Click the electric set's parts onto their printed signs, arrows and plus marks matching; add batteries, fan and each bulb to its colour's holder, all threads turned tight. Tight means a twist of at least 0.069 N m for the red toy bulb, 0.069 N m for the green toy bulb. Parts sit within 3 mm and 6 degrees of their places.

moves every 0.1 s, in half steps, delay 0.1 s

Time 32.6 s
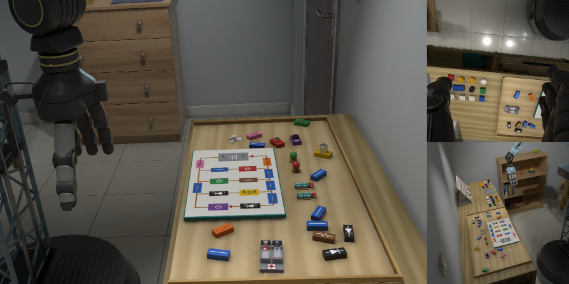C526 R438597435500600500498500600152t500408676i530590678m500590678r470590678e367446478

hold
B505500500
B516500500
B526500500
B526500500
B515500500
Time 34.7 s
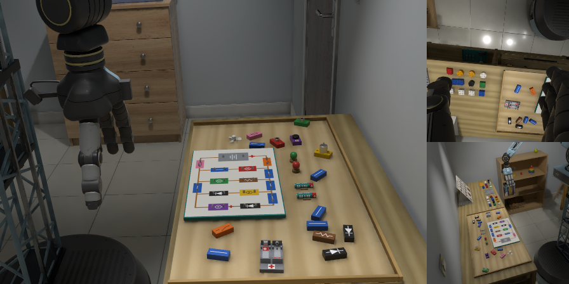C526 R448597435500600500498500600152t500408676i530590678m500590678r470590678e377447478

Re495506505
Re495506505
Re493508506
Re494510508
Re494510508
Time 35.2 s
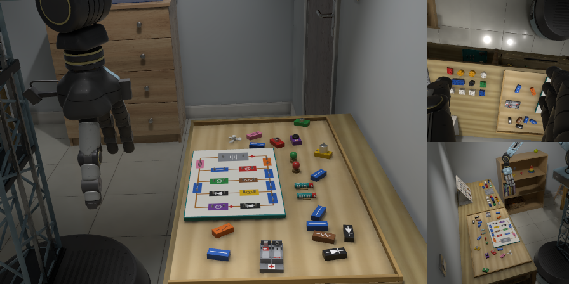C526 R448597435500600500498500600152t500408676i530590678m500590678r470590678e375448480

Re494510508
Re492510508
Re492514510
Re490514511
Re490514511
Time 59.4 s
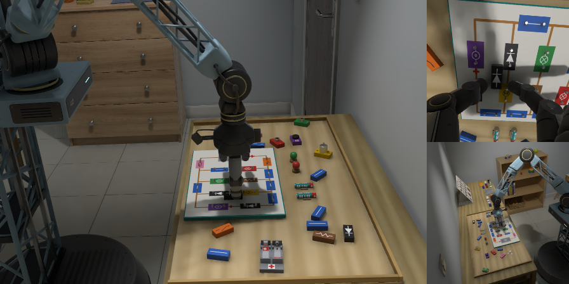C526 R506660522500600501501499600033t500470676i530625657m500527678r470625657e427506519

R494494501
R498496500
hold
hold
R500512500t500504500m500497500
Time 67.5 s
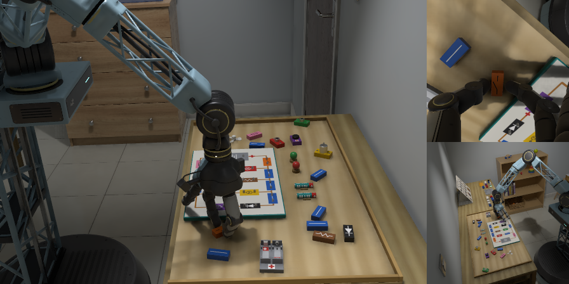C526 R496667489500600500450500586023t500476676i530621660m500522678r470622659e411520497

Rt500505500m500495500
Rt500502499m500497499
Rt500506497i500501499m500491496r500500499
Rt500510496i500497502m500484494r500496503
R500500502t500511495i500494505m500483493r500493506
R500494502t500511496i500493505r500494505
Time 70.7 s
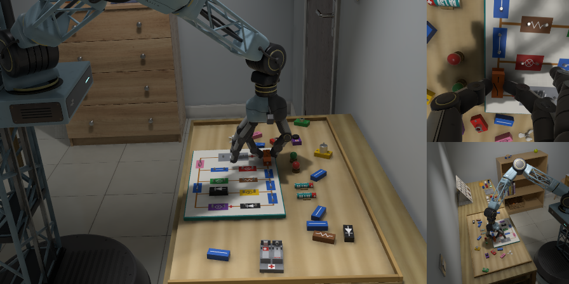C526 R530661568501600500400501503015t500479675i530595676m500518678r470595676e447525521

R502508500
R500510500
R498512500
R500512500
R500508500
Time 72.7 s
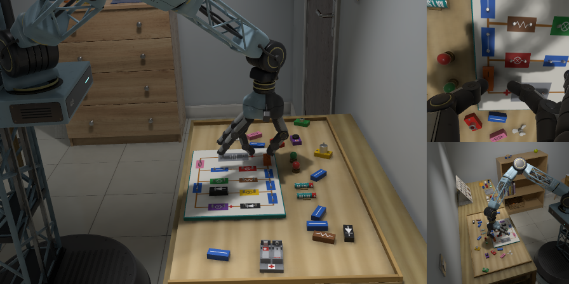C526 R524659569494600500400494505032t500471676i530617664m500527678r470620661e446523522

R494524501i500506495r500504497
R498530500
R498540500e515528494
R496538501t500497502e515530492
Rt500495504
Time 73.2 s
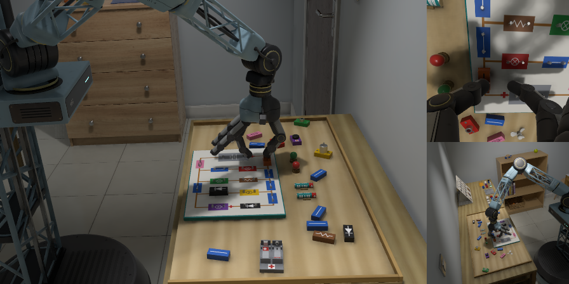C526 R524661569496600500400496505028t500475673i530625657m500527678r470624657e446524521

Rt500493505
Rt500492505
R490530501t500488505m500503500
R492510500t500483505m500506500
R495486503t500477505m500509500
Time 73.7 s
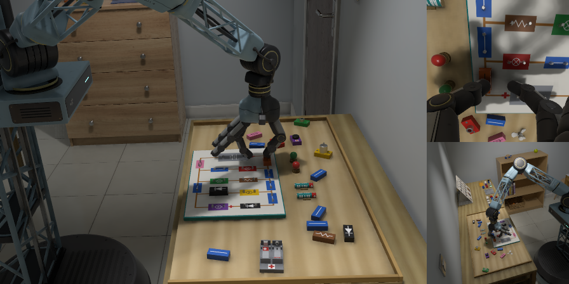C526 R524661569498600500400498505029t500475673i530624657m500527678r470624657e446524521

R508470515500502506500t500476504m500509500
R520464532501506504500t500486501
R539474562500510502500t500501498
R555490585500514500500t500507498e555514554
R565498603500518498500e564522566
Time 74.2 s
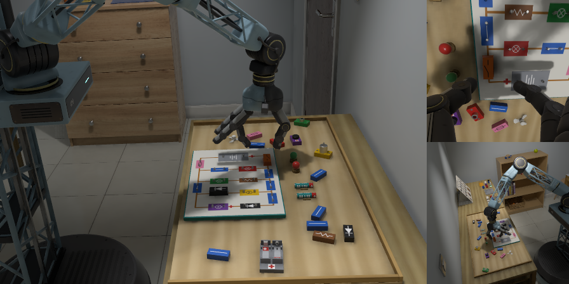C526 R529654578494600501401494510060t500454677i530624657m500538678r470624657e451523529

R568500605499522496500t500504499e564522573
R568500605499524496500e561522577
R568500605499524496500e558524580
R566500607499524494500e552524584
R566500605499524494500e551528586
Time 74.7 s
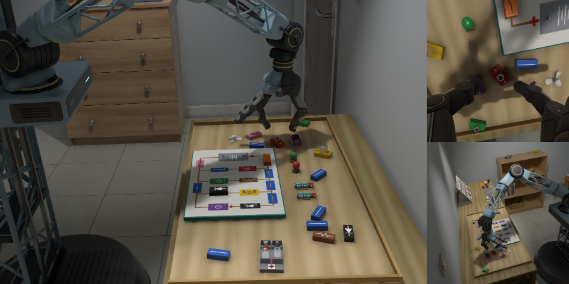C526 R547654607497600501405496531055t500459676i530624657m500538678r470624657e467530550

R566500605499522494500
R565502601499520496500
R558510591499518496500
R548518575499514496500
R530528546499508496500
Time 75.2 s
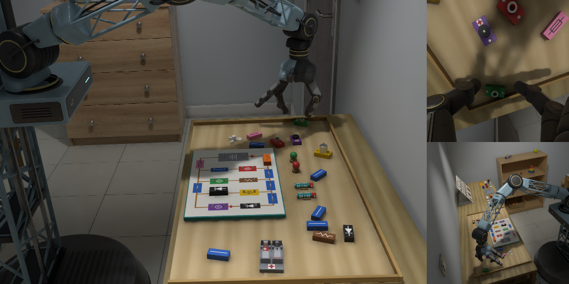C526 R563656633499600500413499549055t500459676i530624657m500538678r470624657e478540573

R514534521
R505524505
hold
hold
hold
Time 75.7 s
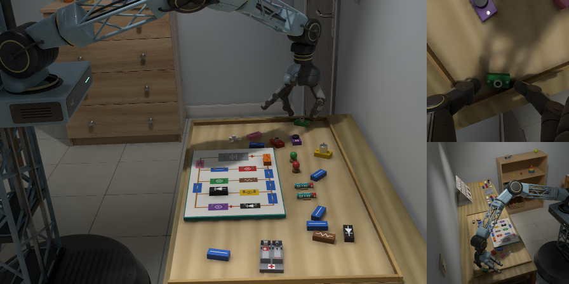C526 R566661638500600500414500551055t500459676i530624657m500538678r470624657e480544577

R498516499
R496532499
R496534499e507522496
R498522499
R500510498
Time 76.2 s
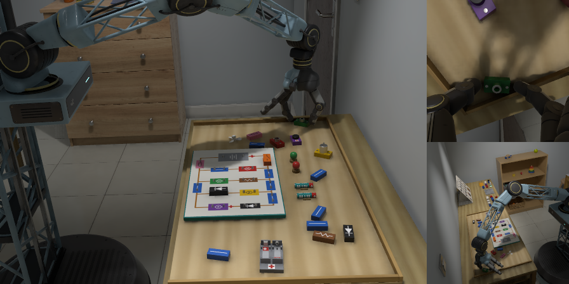C526 R566666638500600500414500551055t500459676i530624657m500538678r470624657e481547576

hold
hold
hold
R500502500t500503500m500497500
Rt500505500m500495500
Rt500505500m500495500
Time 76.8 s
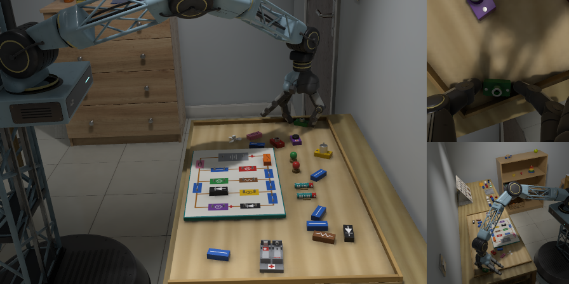C526 R566667638500600500414500551053t500460676i530624657m500537678r470624657e481547576

R500502500t500505500m500495500
Rt500505500m500495500
Rt500501500m500495500
Rt500503499m500494499r500499501
Rt500508498i500496503m500487497r500495504
R500500500t500512497i500492507m500482495r500493506
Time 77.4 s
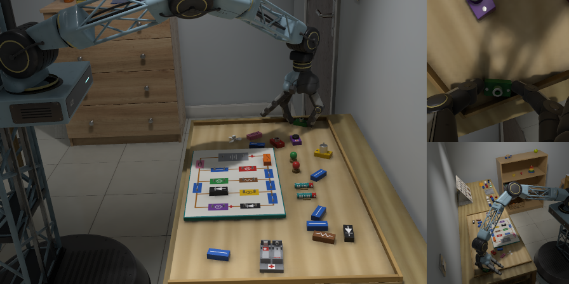C526 R565667638500600500414500551044t500465676i530624657m500533678r470624658e481547576

R500494498500502500500i500493506r500493506
R497474495500508500500t500513497i500492506m500482495r500492506
R490454486500516500500i500492506r500492506
R467446461500534498500t500512497i500493505r500492506
R445456429500552500500i500492505r500492505
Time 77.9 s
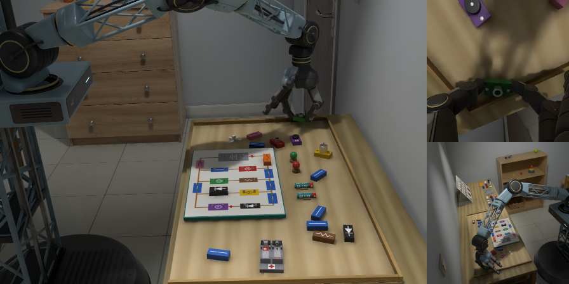C526 R564661636501600500419500558042t500466676i530612667m500532678r470612667e480543575

R432472410500564500500
R426488403500572502500i500495503r500497501e447424445
R422498402500578502500i500495503r500496502e446430452
R421500400500584502500i500495503r500494503e445432462
R424500404500586502500r500493504e446434474
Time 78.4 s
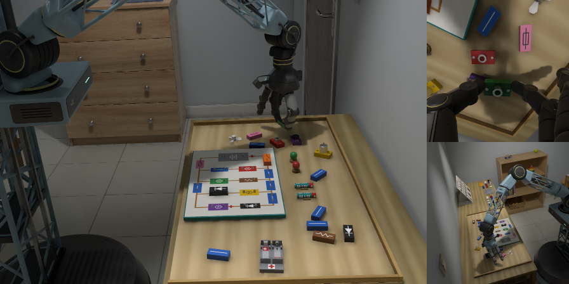C526 R543657609501600500479500598042t500466676i530602673m500532678r470602673e464517560

R426498405500586502500e448438482
R426498405500586502500e449442486
R427498407500588502500e452446489
R427500407500588502500e453450493
R426500405498586500500e453454495
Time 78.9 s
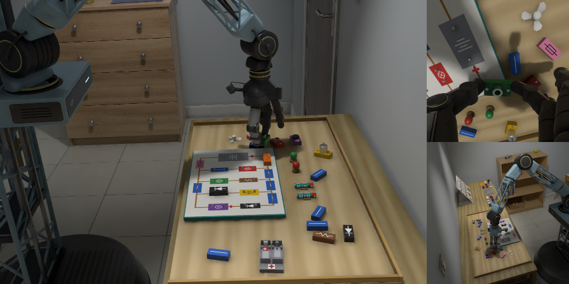C526 R526656586501600500550499587042t500466676i530601674m500532678r470598676e452504557

R424500404498584500500e455460495
R424498404500582502500e457464492
R426500403500576502500e458468488
R426500405500568502500
R433502416500556502500
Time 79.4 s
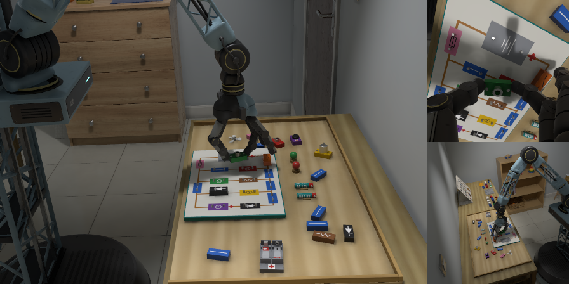C526 R506657559501600500596499529042t500466676i530601674m500532678r470598676e440494555

R445506429498544500500
R463518454498530500500
R481526476498516500500
R491522490500506502500
hold
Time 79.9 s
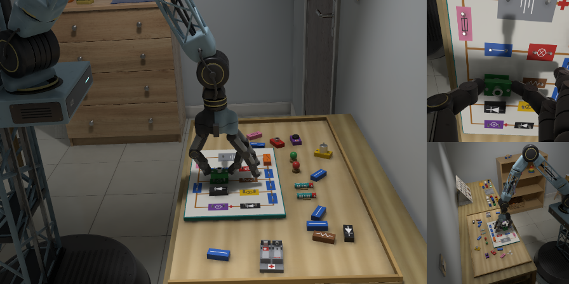C526 R496661545501600500600499498042t500466676i530601674m500532678r470598676e436492551

R500498500498500500500
hold
R500500502
Rt500514496m500478493
R499502502500498500500t500520494m500469489
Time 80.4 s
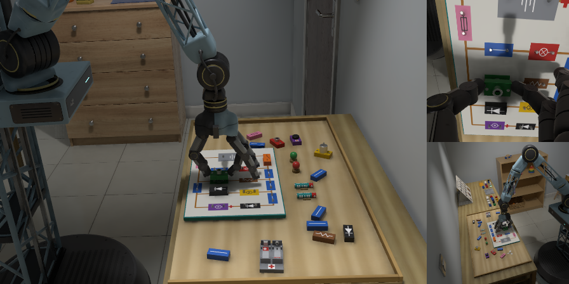C526 R496661545501600499600499497042t500466676i530601674m500532678r470598676e437492551

R499504502t500521493m500468488
R500506500t500522493m500467488
R500508500
R500512500
R500514500
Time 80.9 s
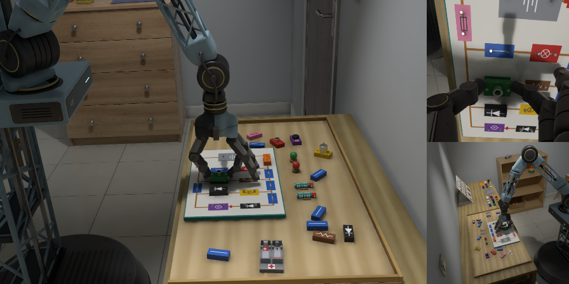C526 R496663546501600499600499498041t500467675i530601674m500531678r470598676e437493551

R500518498
R499522496
hold
hold
R499508496t500516495m500475492
R499502496t500506499m500491498
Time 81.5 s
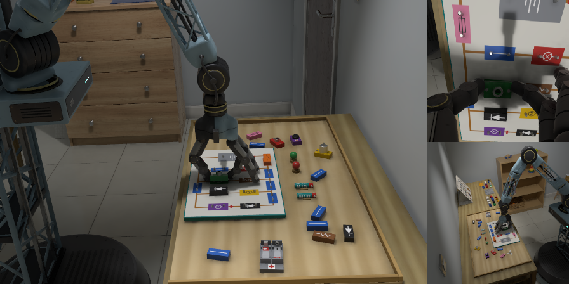C526 R496664546501600499600499499041t500467675i530601674m500531677r470598676e439494552

R499498496t500499500m500500501
R499496496m500501500
R499496496t500499500
R500492498t500499500
R500472500501500498500t500497500m500501500
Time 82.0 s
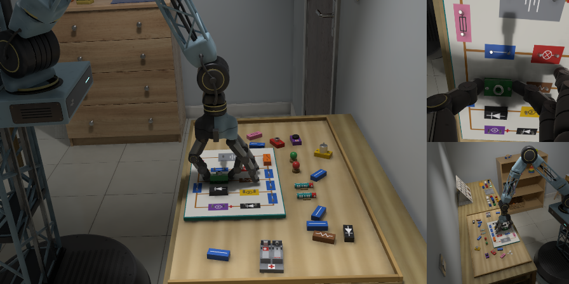C526 R495664546501600499600499498046t500465675i530601674m500534678r470598676e438494551

R502454500500500494500t500496500m500503500
R510460498500500492500i500504497r500505497
R522478497500500494500i500513491m500503500r500515491
R533492494i500515490r500520487
R537498491499500496500t500499500i500516489r500516489
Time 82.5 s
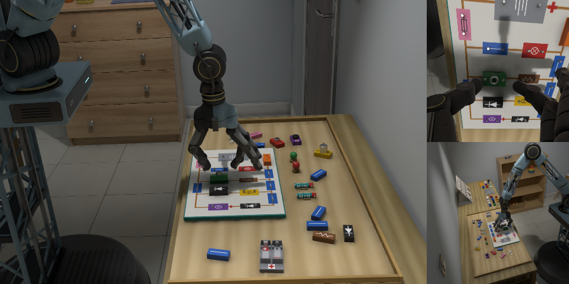C526 R498656545505600500600495498052t500461675i530605671m500537678r470603672e432489552

R533504494i500512491r500512490
R526508496i500508493r500508493
R514518497
R504528499i500503498r500503498
R500538500501500498500t500499501
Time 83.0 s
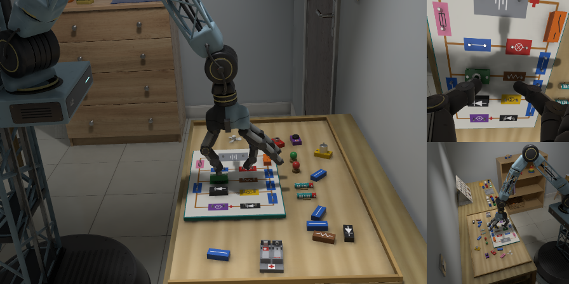C526 R505657544506600499600494498053t500461675i530623658m500538678r470623658e436492551

R502546500
R501544504t500498503
R502502500500500500500t500496503m500501500
Rt500496503
hold
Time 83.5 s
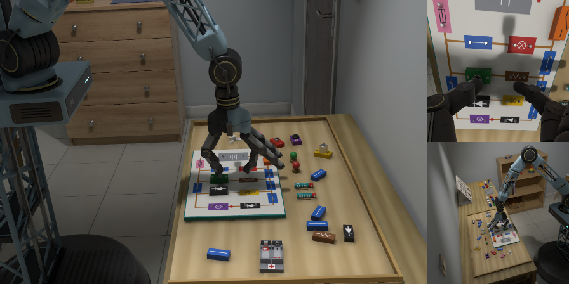C526 R505658543502600499600498499054t500460676i530625657m500538678r470624657e438494550

hold
hold
R499500504500500492500t500499501m500499500
R499492511501502487500t500504500m500496500
R507478521t500506499m500495500
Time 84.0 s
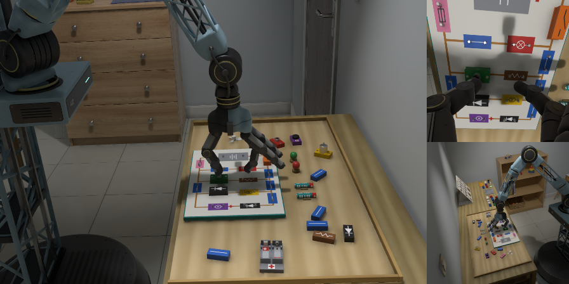C526 R505658543504600499600496499055t500460676i530625657m500538678r470624657e437493550

R522468531499498496500t500507499m500495500
R549474556m500495500
R570488579500498502500t500504499i500499501m500495499r500499501
R581498593501498504500t500501500i500500499m500499500r500500499
R582500595500496502500t500502500i500499500m500497500r500500499
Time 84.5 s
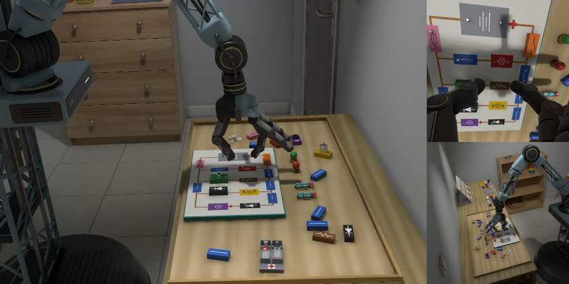C526 R517652558507600500600493500040t500467675i530624657m500530678r470624658e442493560

R582498597500496502500t500506499i500496503m500491498r500496503
R582498597500496502500t500500501i500501499m500500501r500501499
R584498594499496502500i500502499m500503501
R582498595499496502500t500498500r500503498
R582500595500496502500t500499500e550546543
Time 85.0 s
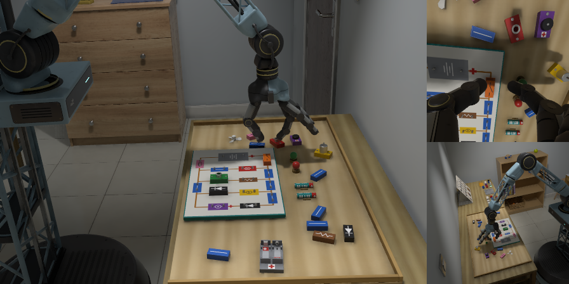C526 R536652581504600500600496503036t500468676i530624657m500528678r470623658e453500571

R579504593500496502500e549550539
R570518579
R556532564500498500500
R532540537
R514540515
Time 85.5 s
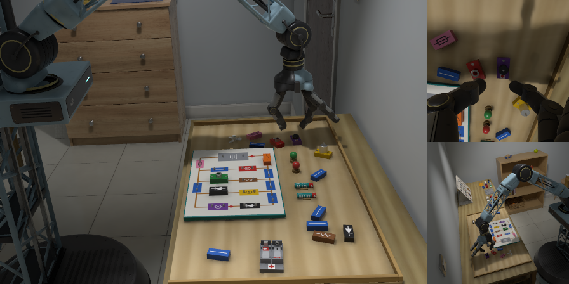C526 R555655604502600500600499505039t500468676i530625657m500530678r470625657e466514583

R502524501
R500508500
hold
R500500500500498500500
hold
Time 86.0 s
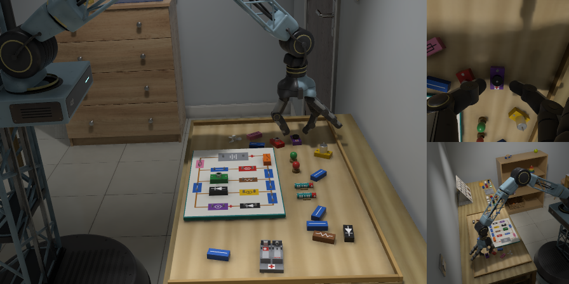C526 R557661606502600500600498506039t500468676i530625657m500530678r470625657e469518584

hold
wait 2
R500500498
hold
R500498498
hold
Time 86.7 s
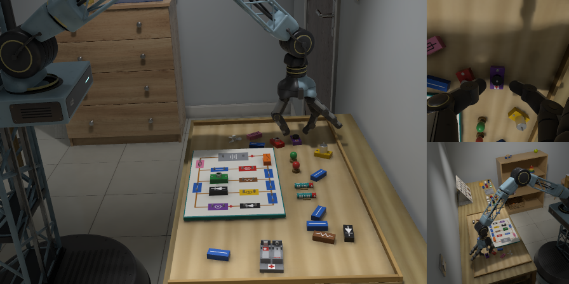C526 R557661606502600500600498507039t500468676i530625657m500530678r470625657e469518584

hold
hold
R500518500500500502500t500504500m500496500
R499532502t500505500m500495500
R500536502t500505500m500495500
R500524502t500505500m500495500
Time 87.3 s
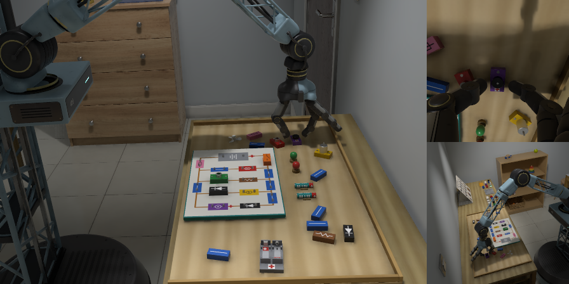C526 R557664606501600500600499506034t500470676i530625657m500527678r470625657e470521584

R500512500t500505500m500495500
R500504500t500505500m500495500
Rt500501500m500498500
Rt500504498i500499501m500492497r500498502
Rt500508497i500495505m500486495r500494505
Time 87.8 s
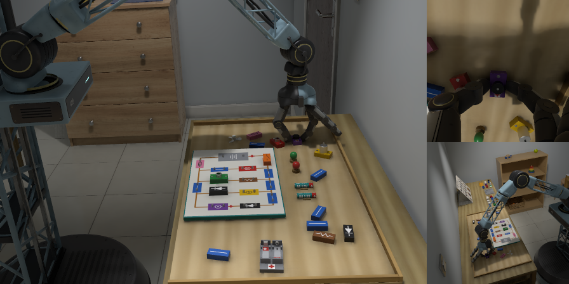C526 R557667606501600500600499506025t500475676i530625657m500523679r470625657e472522585

Rt500511496i500491508m500482493r500492506
Rt500511496i500492507r500493506
Rt500512496i500492506r500492506
R500498498i500492506r500492506
R497476497500496500500i500494504r500492506
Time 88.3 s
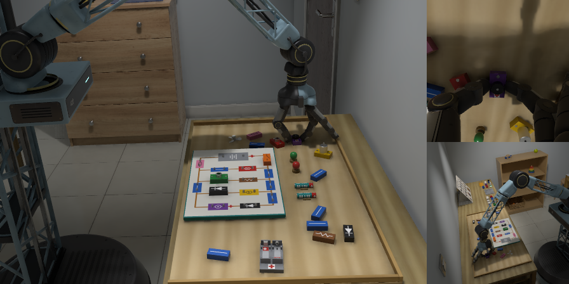C526 R557667606501600500600499507022t500475675i530612667m500521678r470614666e472522585

R493452489500490500500r500492505
R477438465500482500500
R457442435500472500500
R439462412500464500500i500503498r500496502
R432482402500460502500r500495503
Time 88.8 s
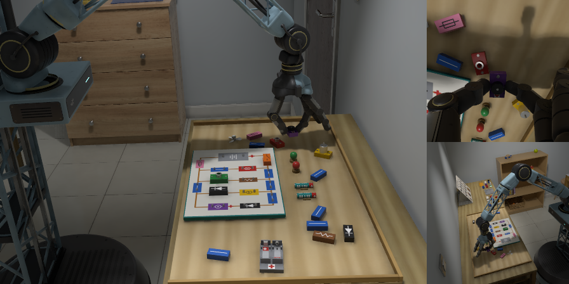C526 R550655596502600500597498523022t500475675i530604673m500521678r470604672e465513578

R431496400500458502500
R431500398500454502500e453476413
R429500400500452502500
R429500398500452502500
R431502400500450500500
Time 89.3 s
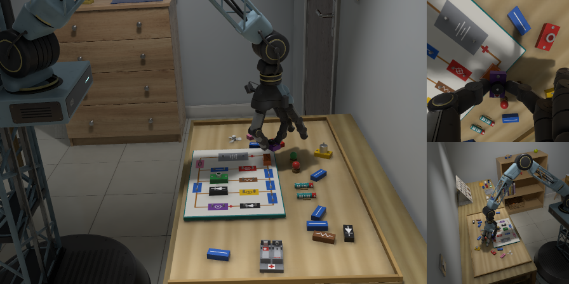C526 R532654569501600500579499561022t500475675i530604673m500521678r470600675e452504557

R431500400500450500500
R429500400500450502500
R429502400500450502500
R429502398498452500500
R431500400498456500500
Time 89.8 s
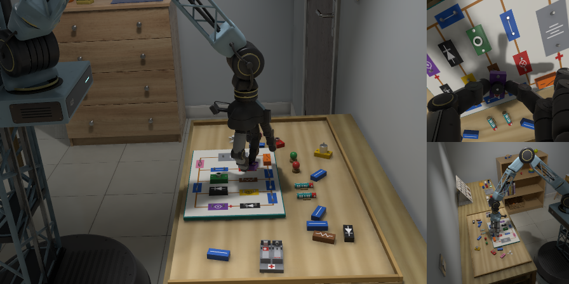C526 R514655542501600501542499591022t500475675i530604673m500521678r470600675e437500536

R432500402500458502500e430502429
R434502403500462502500e431506431
R441512414500468500500
R452520432500476500500
R469532458500484500500
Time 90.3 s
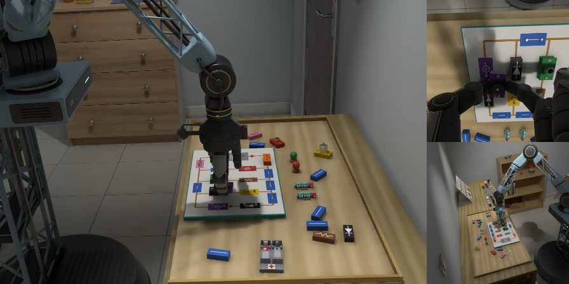C526 R497656517501600500509499600022t500475675i530604673m500521678r470600675e419501519

R485536481498492500500
R497522497
R500506502
R500500500500500500500
hold
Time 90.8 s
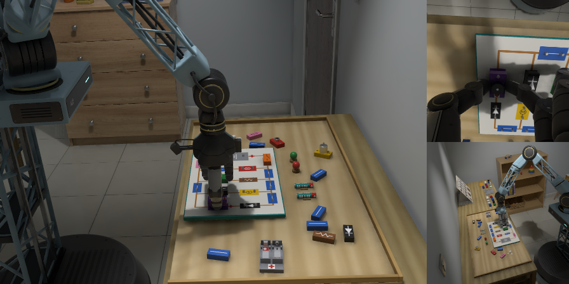C526 R494662512501600500503500600022t500475675i530605673m500521678r470600675e418504514

hold
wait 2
R500502500
R500506500
R500510500
R500512500
